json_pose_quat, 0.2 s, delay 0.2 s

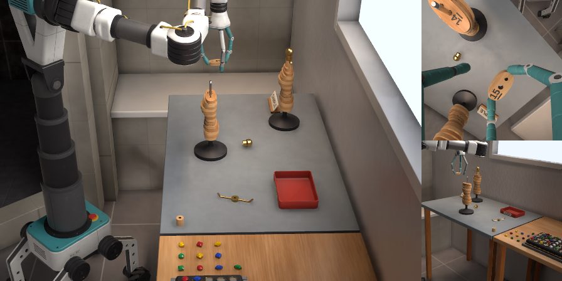R 473 -412 301, 0 1 -100, 54 84 1, 68, tips 0 -47 200, 32 17 200, -33 18 200. Base. Camera -1046 -1783 1285, 62 57 -54, 68 -73 0
{"arm": {"position": [0.473, -0.412, 0.301], "rotation": [0.000, 0.284, 0.959, 0.003], "gripper": 0.068, "thumb": [0.000, -0.047, 0.200], "index": [0.032, 0.017, 0.200], "middle": [-0.033, 0.018, 0.200]}, "base": [0.000, 0.000, 0.000]}

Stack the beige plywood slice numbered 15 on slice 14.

{"arm": {"position": [0.444, -0.428, 0.315], "rotation": [-0.002, 0.017, 1.000, 0.001], "gripper": 0.053, "index": [0.009, 0.014, 0.195], "middle": [-0.010, 0.014, 0.196]}}
